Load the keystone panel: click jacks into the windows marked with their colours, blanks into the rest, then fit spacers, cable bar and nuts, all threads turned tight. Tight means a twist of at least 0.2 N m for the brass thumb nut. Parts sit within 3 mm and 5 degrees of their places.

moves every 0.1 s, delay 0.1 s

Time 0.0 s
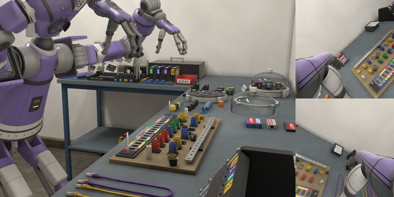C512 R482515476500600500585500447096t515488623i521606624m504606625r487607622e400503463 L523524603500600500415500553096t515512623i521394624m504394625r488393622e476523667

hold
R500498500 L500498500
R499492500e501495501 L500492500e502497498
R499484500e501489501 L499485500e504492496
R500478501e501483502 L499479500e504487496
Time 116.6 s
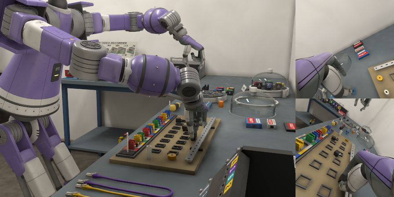C512 R538585512503600505543495590008t515532624i515566625m506544572r490540564e458521480 L549540603501600500400501509019t515477625i515430625m506457574r490460566e483492669

R499471500500499500500m500500497
R491472500500489500500m500500497r500500497
R480482500500477500500
R472491500500468500500m500500497r500501497
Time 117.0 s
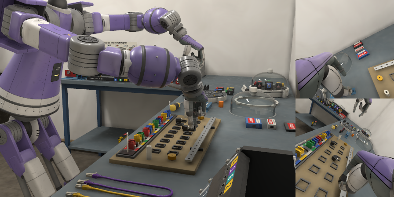C512 R536576512503600505536495593007t515532624i515566625m506544568r490540560e458517476 L549540603501600500400501509019t515477625i515430625m506457574r490460566e483492669

R467498500500461501500e506496507
R463501501500456501500m500500497r500501498e508495510
R460500501500452501500e507496509
R459500501500452501500m500501498r500501499e505498506
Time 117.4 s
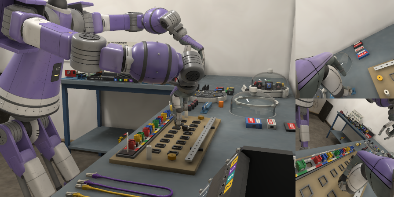C512 R522574512500600505481495598007t515532624i515566625m506544565r490541557e459515478 L549540603501600500400501509019t515477625i515430625m506457574r490460566e483492669

R460501501500453501500e503498503
R462500500500456501500
R466502500500460501500r500501499
R474509501500469501500
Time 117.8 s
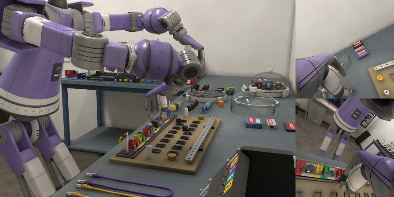C512 R505573512497600504423495563008t515532624i515566625m506545563r490542557e460514478 L549540603501600500400501509019t515477625i515430625m506457574r490460566e483492669

R482516501499479501500
R490519501500489501500
R497518500500496501500
R500511500
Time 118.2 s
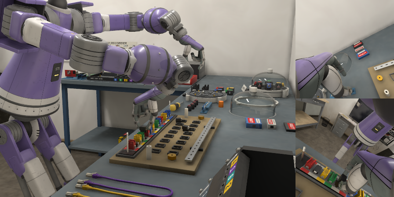C512 R496579513496600502406495534008t515532624i515566625m506545563r490543556e459517479 L549540603500600500400501509019t515477625i515430625m506457574r490460566e483492669

R500505500
hold
hold
R501500500501500501500
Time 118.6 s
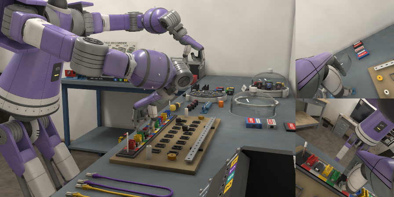C512 R496582513495600502406495533008t515532624i515566625m506545563r490543556e459519480 L549540603501600500400501509019t515477625i515430625m506457574r490460566e483492669

R502501500502500503500
R502503500
R501504501
R500505500
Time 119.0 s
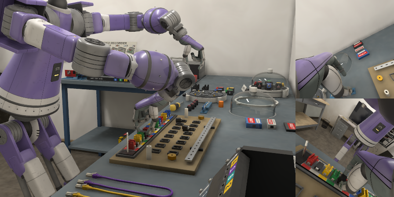C512 R497583513492600504406491533008t515532624i515566625m506545563r490543556e460519482 L549540603501600500400501509019t515477625i515430625m506457574r490460566e483492669

R500505499
R500505500
R500503501
R500502500
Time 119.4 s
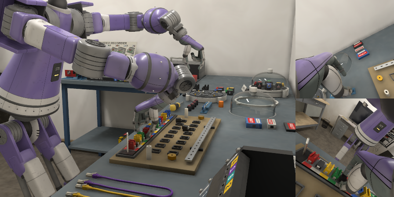C512 R497585513492600504406492533008t515532624i515566625m506545563r490543556e460520482 L549540603501600500400501509019t515477625i515430625m506457574r490460566e483492669

hold
R500500500
hold
Rt500509497i502490497
Rt500503499i501496499
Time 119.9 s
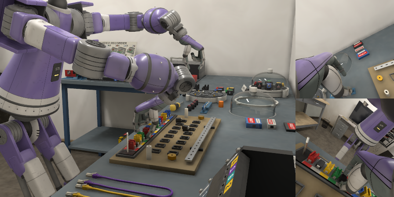C512 R497585513492600504406492533008t515532624i515566625m506545563r490543556e460520482 L549540603501600500400501509019t515477625i515430625m506457574r490460566e483492669

Rt500499500i500501500
Rt500499500
Rt500498500i499502500
Rt500498500i500502500
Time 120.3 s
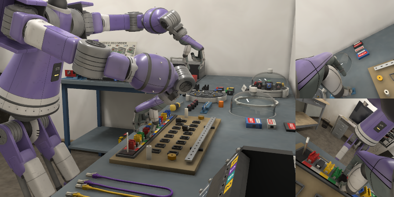C512 R497585513492600504406492533011t515530624i515568625m506545563r490543556e460520482 L549540603501600500400501509019t515477625i515430625m506457574r490460566e483492669

Rt500497500i500503500
Rt500495500m500499503r500499502
Ri500501500m500500506r500498506
Rt500496500m500500506r500497507
R500499500m500500506r500498506e501496499
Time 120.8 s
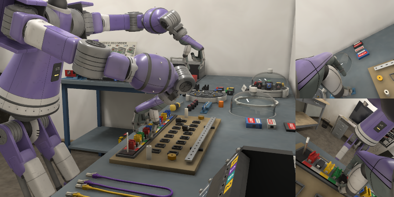C512 R497585513492600504406492533017t514525624i515570625m506544566r490542558e460520482 L549540603501600500400501509019t515477625i515430625m506457574r490460566e483492669

R500494500m500500502r500500505
R500490500m500500502r500500503
R497490501500500498500m500500502
R491494503498500495500
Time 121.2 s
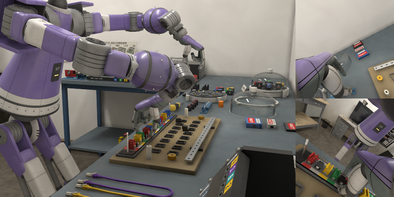C512 R497583513492600504406492533019t514523624i515570625m507544571r490540565e461519482 L549540603501600500400501509019t515477625i515430625m506457574r490460566e483492669

R484498505497500492500m500500502
R481502506497500490500m500500502
R487505504498500493500
R496508502
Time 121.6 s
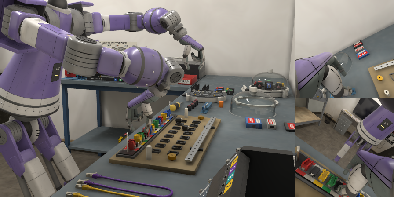C512 R492582515504600500406504533019t514523624i515570625m507544573r490540566e455518473 L549540603500600500400501509019t515477625i515430625m506457574r490460566e483492669

R500511500
R500515500
R499515500t499499501
R499513499
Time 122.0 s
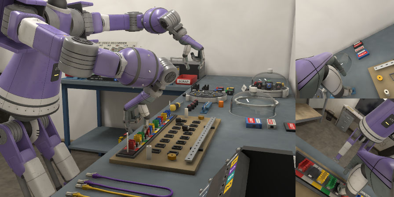C512 R491583515508600499406508533017t516524623i515570625m507544574r490540566e454518472 L549540603501600500400501509019t515477625i515430625m506457574r490460566e483492669

R499504499e502499501
R499495499t498498502
R500493499
hold
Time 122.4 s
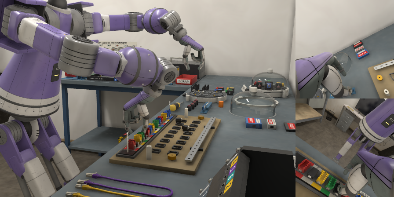C512 R490583515507600498406507533019t515523624i515570625m507544574r490540566e454517471 L549540603500600500400500509019t515477625i515430625m506457574r490460566e483492669

Rt500501500
Rt501501499
R500498500 L500501499i499499500
R500488499500501500500 L498502496501499500500
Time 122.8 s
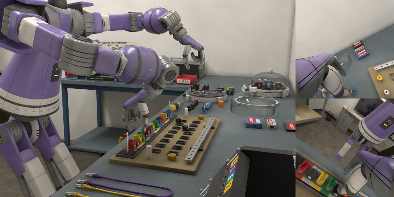C512 R490581515506600499406506533019t514523625i515570625m507544574r490540566e454517472 L549540603501600500400501509019t515477625i515430625m506457574r490460566e483492669

R501477497500505500500 L495504491i500499500
R501467491500514500500 L493506486500499500500
R501462486500522500500 L491509482500498499500
R502458481501530501500e480480476 L488515477500498499500
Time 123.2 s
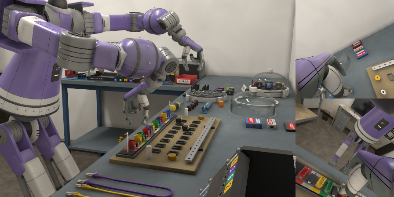C512 R491572513506600498410506542019t515523624i515570625m507544574r490540566e452513468 L548541600501600500400501508020t515477625i515428625m506457574r490460566e485492667

R502456478501534501500e477478475 L486521472500498499500
R502457476501537501500e472481475 L484526467500497499500
R502459474501541501500e467483475 L482532464500496499500
R502465472501544501500e464485476 L481536461500497498500
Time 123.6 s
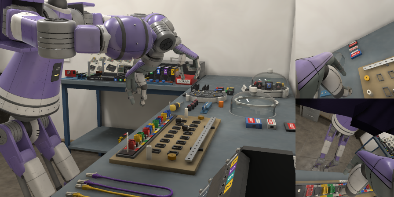C512 R491553504504600497441505581019t515523624i515570625m507544574r490540566e442505457 L542550588502600500400502504020t515477625i515428625m506457574r490460566e491495660

R503471471501546500500e461487478 L480539460500497498500e522518462
R503482470501546500500e459492481 L481540463500497499500e519520461
R503492468501549500500e456494484 L483539466500497499500e515522461
R502500469501549500500e457497487 L488536477500498499500e508522472
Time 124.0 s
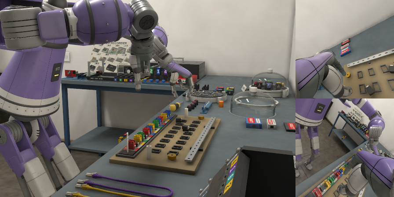C512 R493540491501600496507504600019t515523624i515570625m507544574r490540566e425499448 L533567571505600500400505499020t515477625i515428625m506457574r490460566e500502644

R503500468501550500500e459495490 L494529487e503517483
R503501469501550500500 L497518495
R503499469501549499500
R502500470501547499500
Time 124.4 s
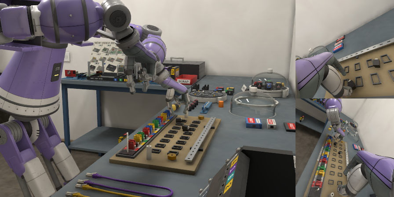C512 R494541477499600498573503568019t515523624i515570625m507544574r490540566e407497443 L530579564505600501400505497020t515477625i515428625m506457574r490460566e502510635

R502500471501546499500
R502500473500544499500 L501500501500499500500
R503500474500542499500
R502500476500539499500 L500500500
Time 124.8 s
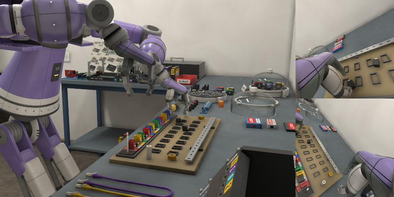C512 R494540465499600499600501507019t515523624i515570625m507544574r490540566e399496443 L530579564505600500400505496020t515477625i515428625m506457574r490460566e502510635

R502500478500536499500e506497500
R502501481500531500500
R502500484499526500500
R501500491499515500500
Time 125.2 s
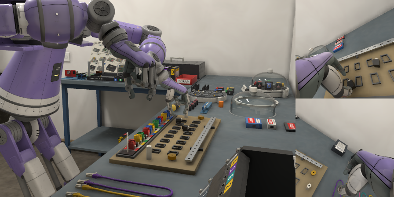C512 R495540455500600500589500455019t515523624i515570625m507544574r490540566e401496443 L530579564505600501400505496020t515477625i515428625m506457574r490460566e503510635

hold
hold
hold
hold
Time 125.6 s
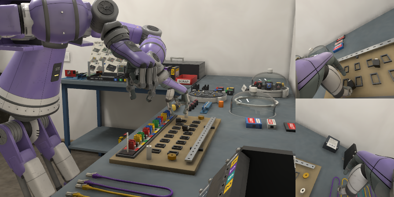C512 R495540452500600499582499443019t515523624i515570625m507544574r490540566e403496443 L530579564505600501400505496020t515477625i515428625m506457574r490460566e503510635

L500508500
L500515500499499500500
L500515500
L500511500t500496500i500502500
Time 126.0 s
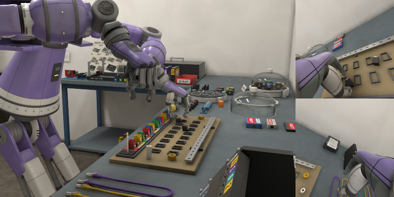C512 R496540453500600499582499443019t515523624i515570625m507544574r490540566e403496443 L530583564505600500400505495020t515477625i515428625m506457574r490460566e502512635

L500505500t500494500i500504500
L500502500
Lt500495500i500504500
Lt500495500i500504500
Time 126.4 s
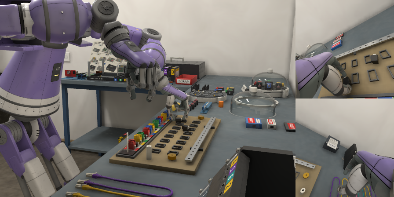C512 R496540453500600499582499443019t515523624i515570625m507544574r490540566e403496443 L530585564505600500400505495013t515472625i515432625m506457574r490460566e502514634

Li500504500
Lt500499500i499500500
Lt500494498i500505499m500500499
Lt501489496i501510497m500500497r500500497
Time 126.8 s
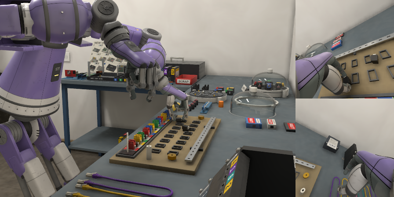C512 R496540453500600499582499443019t515523624i515570625m507544574r490540566e403496443 L530585564505600500400505495010t515470625i515433626m506457574r490460566e502514634

Lt501486496i502514496
L500497500m500500497r500500497
L500484500t501487496i502514496m500500497r500500497e502489501
L497471500500502500500m500500497
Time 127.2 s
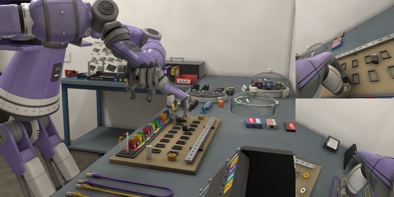C512 R496540453500600499582499443019t515523624i515570625m507544574r490540566e403496443 L530584564505600500400505495007t515468624i515434625m507457571r490460562e502514635

L481473497500513500500m500500497r500500497
L465483495500523500500m500500497r500499497
L463499496500525500500
L471513497500521500500m500500497r500499498e495503510
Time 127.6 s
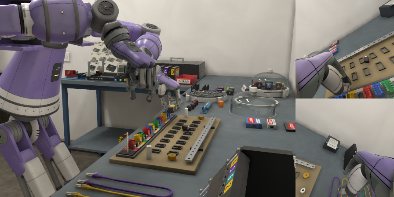C512 R496540453500600499582499443019t515523624i515570625m507544574r490540566e403496443 L520574562506600498402506518007t515468624i515435625m507457567r490459559e501508640

L484519498500512500500e498506502
L495518498m500499498r500499498
L500512499
hold
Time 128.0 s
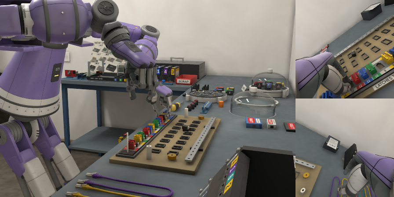C512 R496540452500600499582499443019t515523624i515570625m507544574r490540566e403496443 L514582562505600498406506533008t515468624i515435625m507456564r490458556e500510642

hold
hold
L499501501499501502500m500499499r500499500
L498501501499502503500
L499502501499502502500
